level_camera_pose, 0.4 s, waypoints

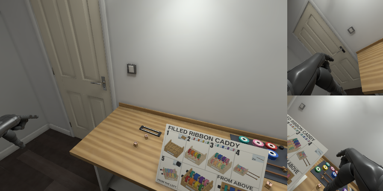R 529 439 228, 5 82 57, 7 -57 82, 72, tips 15 -12 123, 15 105 124, 6 44 74, -10 40 66, -21 39 60. L -459 367 399, 5 82 57, -7 57 -82, 72, tips 15 12 123, 15 -105 124, 6 -44 74, -10 -40 66, -22 -39 60. Base. Head 5 28. Camera 703, 0 46 89, 100 0 0
R632610307505582557507443582072t500500500i500500500m500500500r500500500l500500500 L385592350505582557493557418072t500500500i500500500m500500500r500500500l500500500 B500500500 E500500

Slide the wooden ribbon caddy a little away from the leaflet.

R632610307505582558506442581071i500500501r499500500 L386592350505582557493557418072i500500501 B530383585
